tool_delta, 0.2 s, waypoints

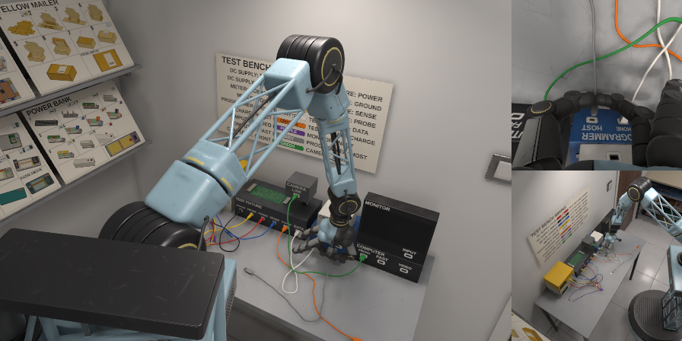R 274 938 991, 1 99 14, -91 -5 42, 0, tips 0 -13 158, 30 119 162, 0 6 160, -30 125 156. Base. Camera 975, 1 52 86, 100 -2 0

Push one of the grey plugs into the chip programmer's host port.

R498500509501499499500t500511493i500505495m500482487r500500500 B500500500
